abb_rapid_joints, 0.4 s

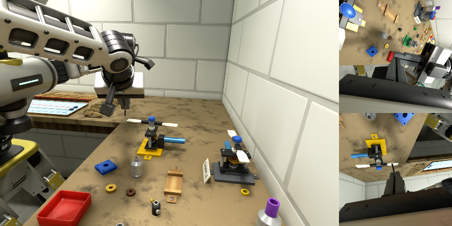R joints 131 36 -125 104 -18 49 113, 401 -18 1049, -12 70 -70, -98 -17 0, 2. L joints 102 44 -80 117 110 -58 -95, 389 5 1069, 13 -70 -71, 12 -70 71, 2. Torso joints 346. Base. Camera 553 -536 1210, -5 94 -33, 100 6 3
T_ROB_R: MoveAbsJ [131.2,35.6,-125.0,103.8,-17.5,49.3,113.5], vmax, fine, tool0;
T_ROB_R: g_MoveTo 2.1;
T_ROB_L: MoveAbsJ [101.8,44.2,-79.9,116.7,110.0,-57.5,-95.5], vmax, fine, tool0;
T_ROB_L: g_MoveTo 2.4;
Set_torso [345.7];
Set_base [0.0,0.0,0.0];

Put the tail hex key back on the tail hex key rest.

T_ROB_R: g_MoveTo 0.1;
T_ROB_L: g_MoveTo 30.4;
